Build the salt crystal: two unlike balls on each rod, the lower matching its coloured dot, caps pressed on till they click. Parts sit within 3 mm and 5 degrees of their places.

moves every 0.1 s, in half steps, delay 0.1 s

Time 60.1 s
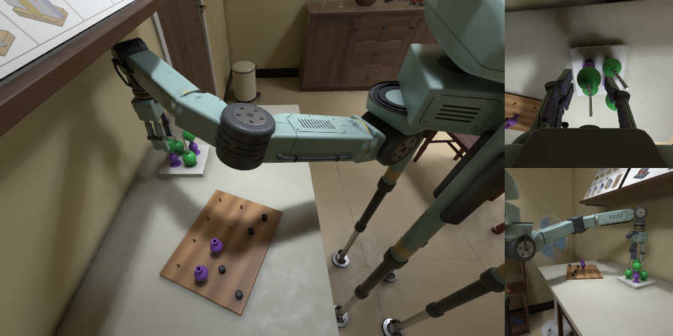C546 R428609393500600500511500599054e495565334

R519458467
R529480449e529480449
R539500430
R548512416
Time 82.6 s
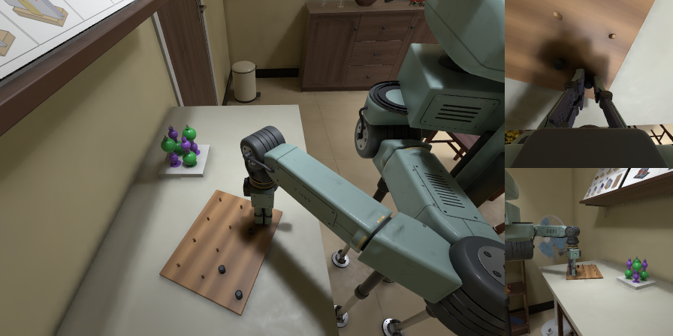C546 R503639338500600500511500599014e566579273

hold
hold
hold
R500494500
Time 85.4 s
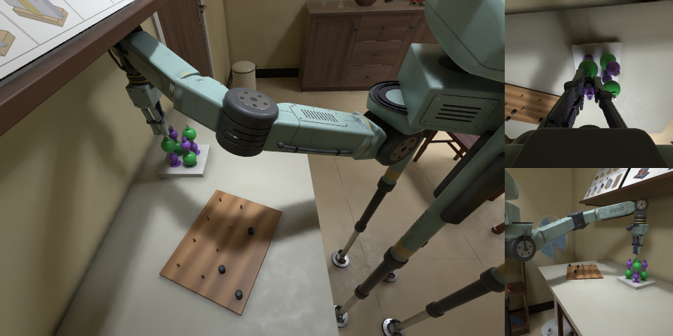C546 R429603394500600500511500599013e496561337

hold
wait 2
R498506498
R499510496
R498516498
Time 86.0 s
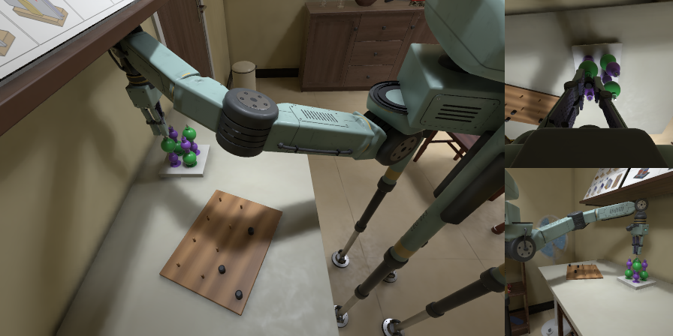C546 R429604394500600500511500599013e496562336

R500516500
R500518500
R500516498
R498514500
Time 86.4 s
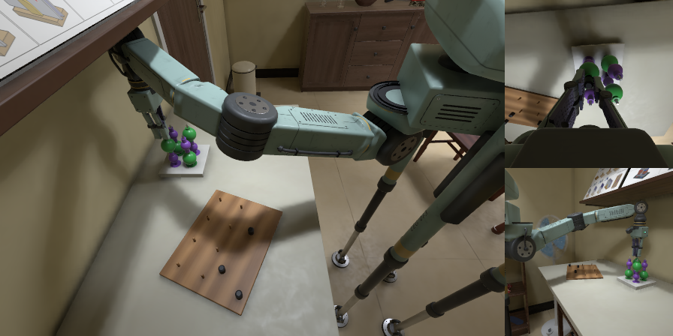C546 R429608394500600500511500599013e496563335

R500512500
R500514500
hold
hold
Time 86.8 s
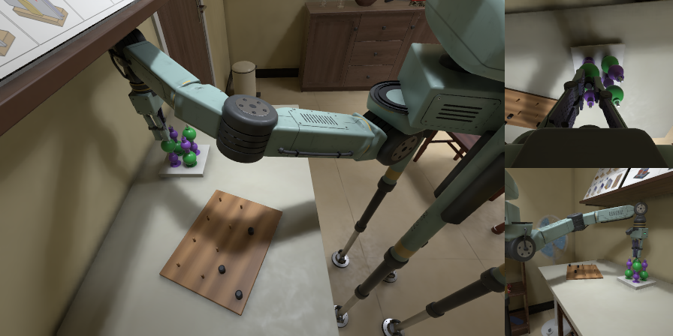C546 R429608394500600500511500599013e496563335

R500504498
R500498500
R500496500
hold
hold
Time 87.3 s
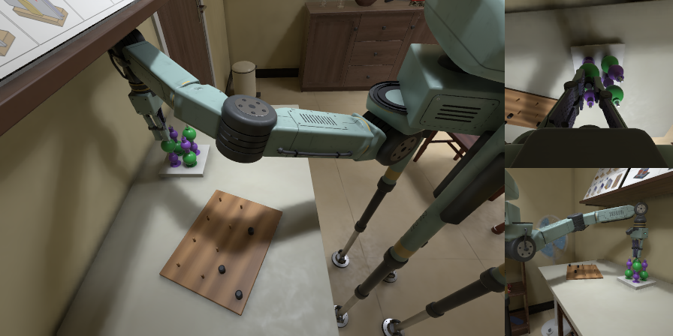C546 R428608394500600500511500599013e496563335

R500496500500500500513
hold
hold
hold
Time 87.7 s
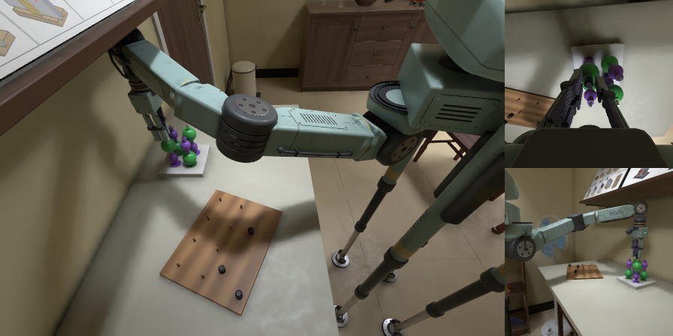C546 R428608394500600500511500599027e496563335

hold
hold
R500494498
R500482498
R508468489
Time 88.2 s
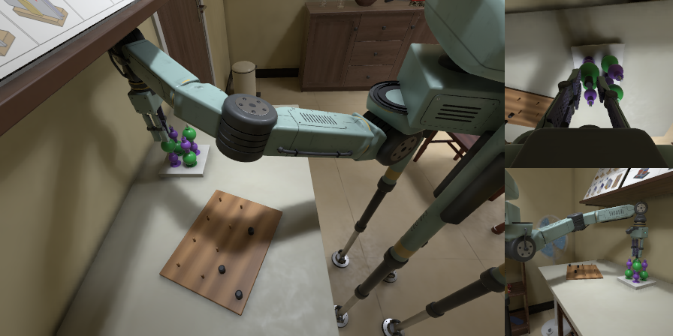C546 R428606393500600500511500599027e496562336

R523458478
R541464459
R556484444
R567504434e551488412
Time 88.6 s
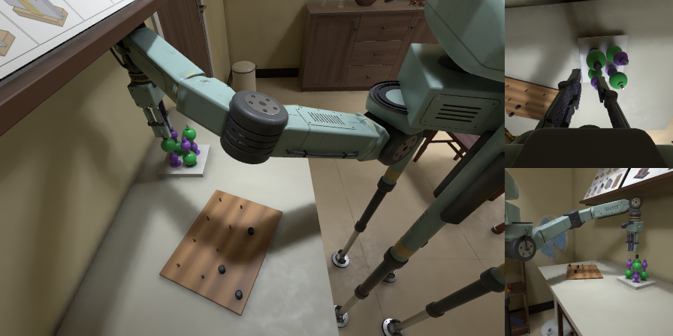C546 R436599386500600500511500599027e501559326

R574520429
R579530424
R577538424
R577540424
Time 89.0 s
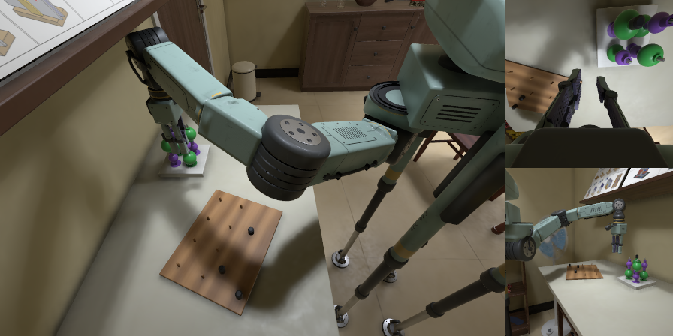C546 R452605370499600500511500599027e514559306

R577538424
R574538425
R574540425
R576540426e588520438
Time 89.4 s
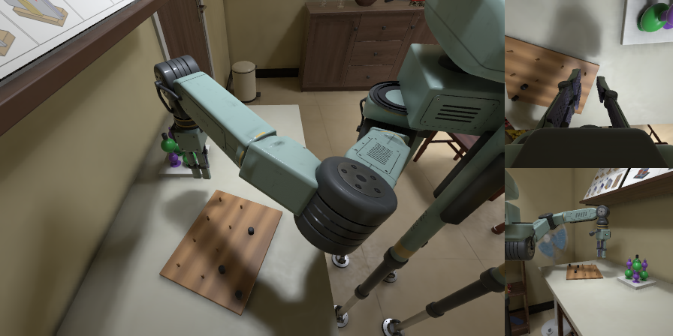C546 R468613354499600500511500599027e531564290

R577538424
R579542424
R574544427
R567548434
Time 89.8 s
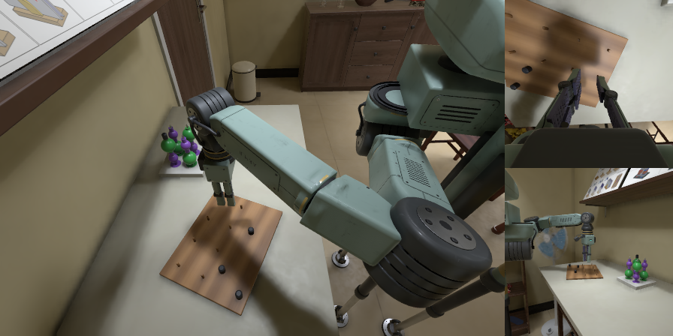C546 R484622338499600500511500599027e551570278

R559552443
R543546458
R528532473
R515518487
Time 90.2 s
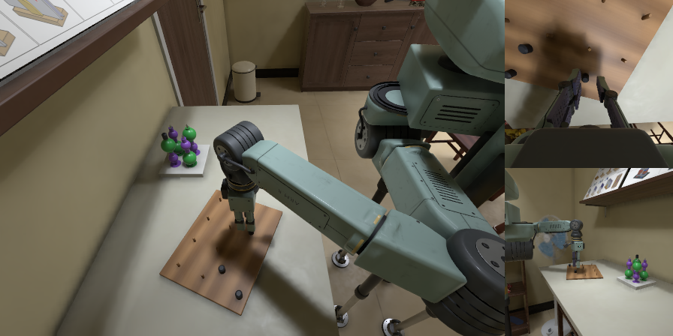C546 R494631329500600501511499599027e565577274

hold
R500502500
hold
hold
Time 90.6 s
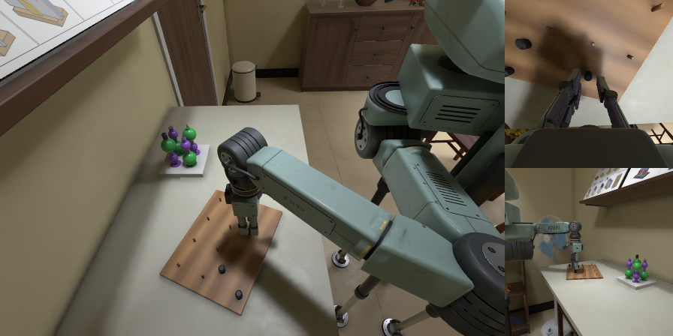C546 R494632328500600500511500599027e566577274

hold
R500506498
R500512498
R500524500
R498530500
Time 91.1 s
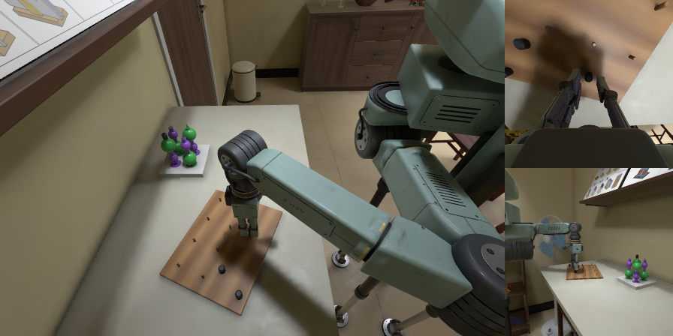C546 R494635328500600500511500599027e566578273

R498526500
R500518500
hold
hold
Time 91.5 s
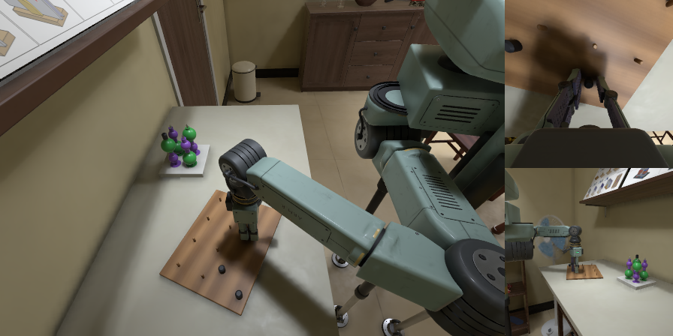C546 R494639328500600500511500599027e566580273

R500500500
hold
R500500500500500500480
hold
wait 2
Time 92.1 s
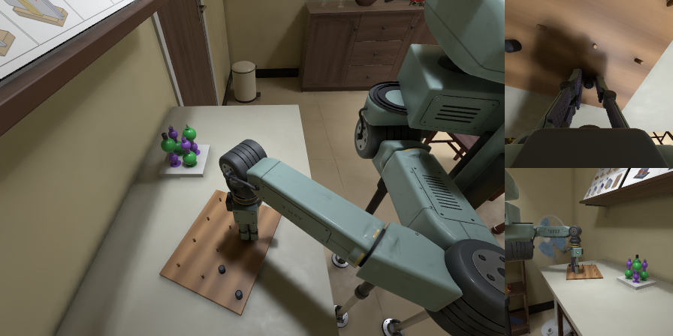C546 R494639328500600500511500599016e566580273

hold
hold
hold
hold
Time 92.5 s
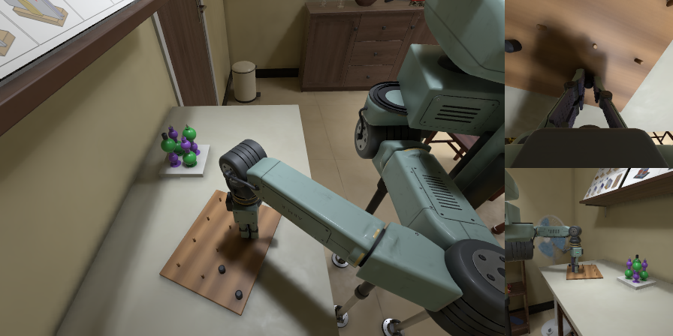C546 R494639328500600500511500599014e566580273

R500498500
R500488500
R498476502
R489458514
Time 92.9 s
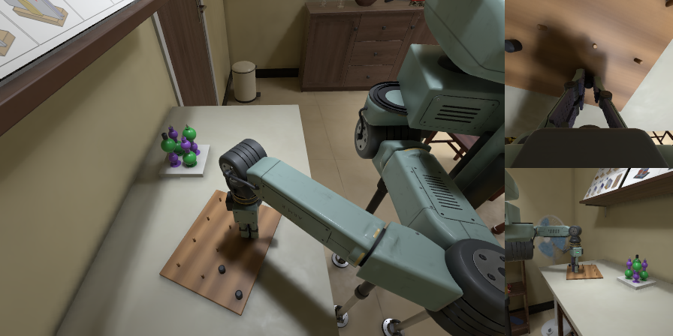C546 R494637328500600500511500599013e566579273

R479448532
R464448554
R453456572
R446460583
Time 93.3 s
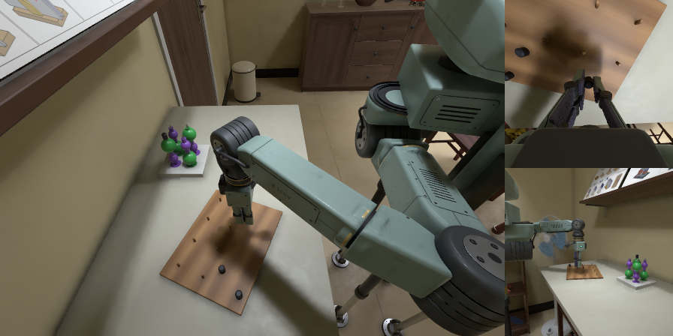C546 R489627337501600500511500599013e553572277

R444460586
R444460584500500502500e410462551
R444458586e415462556
R443458588e418466563
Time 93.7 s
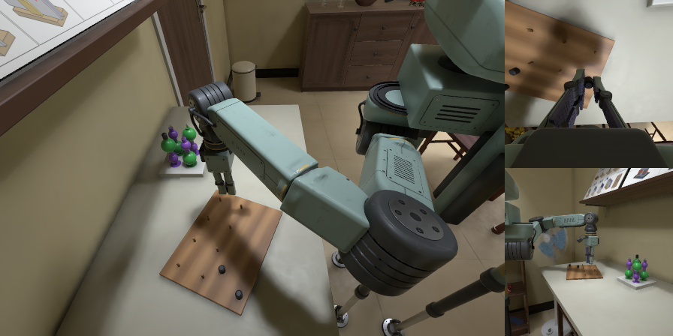C546 R477618355501600499511501599013e533564288

R443460588
R444460584
R444458586
R444460586
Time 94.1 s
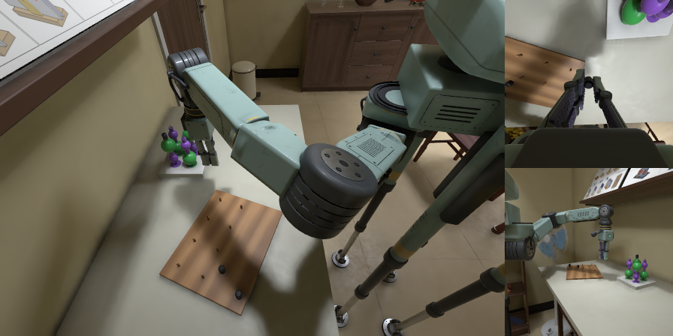C546 R465609373501600500511500599013e516559304

R442464584
R441472588
R441484590
R444498584
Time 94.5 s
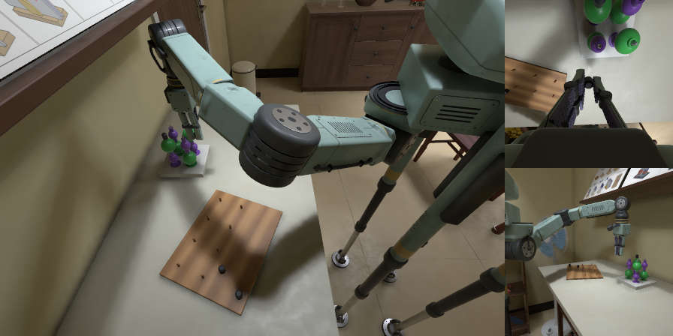C546 R453602392501600500511500599013e503556323

R451506572
R465508552
R478508530
R489504512
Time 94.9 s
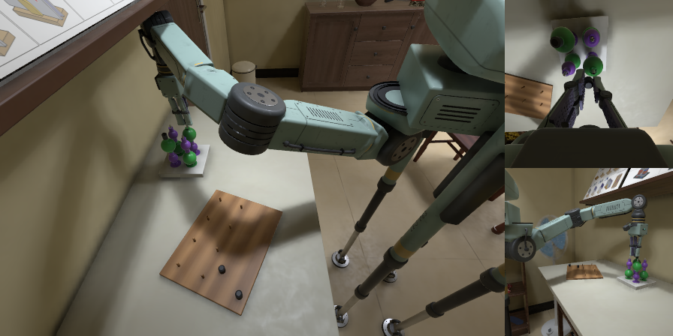C546 R444603406501600500511500599013e497558337

hold
hold
hold
hold
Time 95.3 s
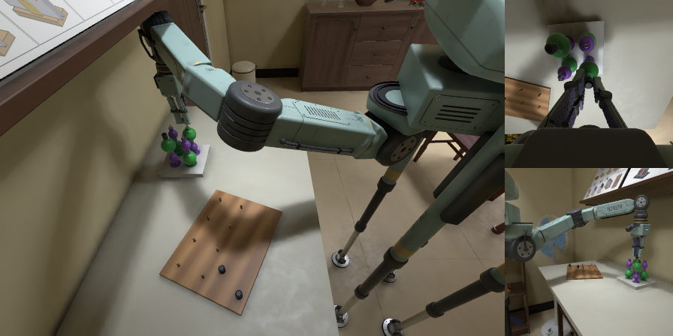C546 R443603407500600500511500599013e497558337

R500506498
R502512498
R502518498
R500518500
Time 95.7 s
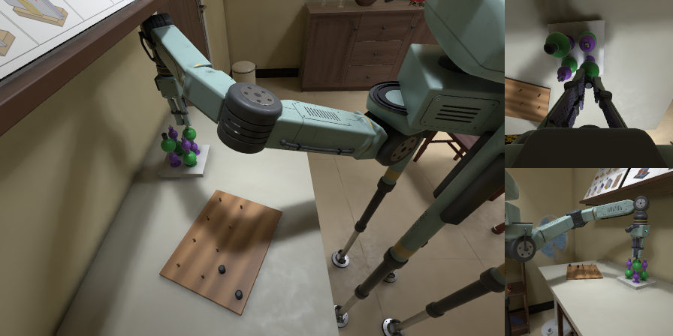C546 R443605407500600500511500599013e497559336

R500518500
R500520498
R500516498
R500514498
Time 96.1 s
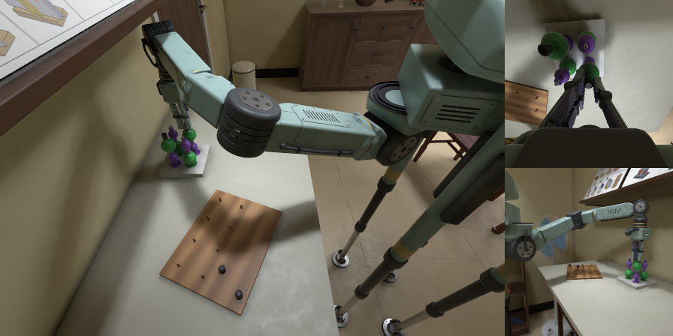C546 R443608407500600500511500599013e497560335

hold
hold
R500506498
R500498500
hold
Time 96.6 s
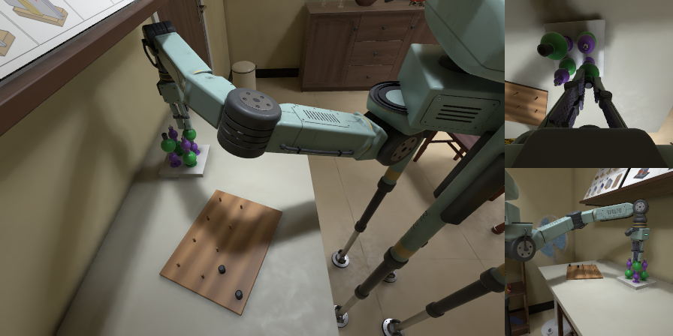C546 R443608407500600500511500599013e497560335

hold
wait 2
R500496498500500500514
hold
hold
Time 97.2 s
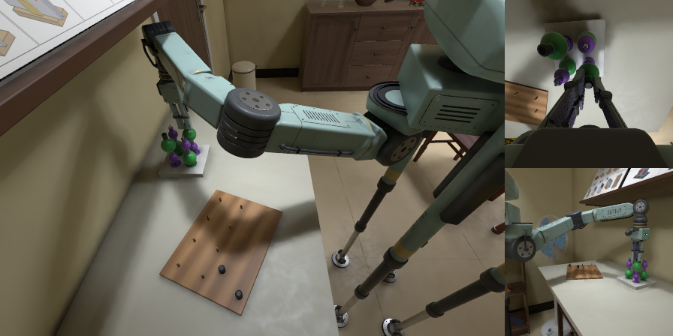C546 R443608407500600500511500599017e497560335

R500500500
hold
hold
R500494500
